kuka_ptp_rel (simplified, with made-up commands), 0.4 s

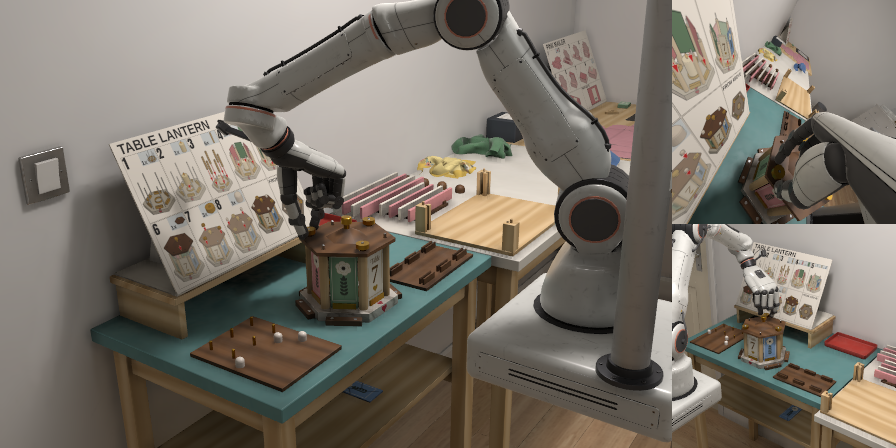R joints -18 28 90 -63 99 98, 609 48 169, -1 0 -100, -17 -98 0, 12, tips 12 43 177, 32 89 179, 10 63 98, -14 59 88, -31 58 79. Torso joints 530. Base. Camera -337 1160 720, 58 -73 -35, -79 -61 -3

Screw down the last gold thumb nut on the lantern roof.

PTP_REL {A1 -0.01, A2 -0.05, A3 0.06, A4 0.01, A5 -0.02, A6 0.03}
GRIP(0.0)
SET_thumb({thumb_x 5.1, thumb_y 12.6, thumb_z -0.9})
SET_index({index_x -2.4, index_y -12.8, index_z -2.4})
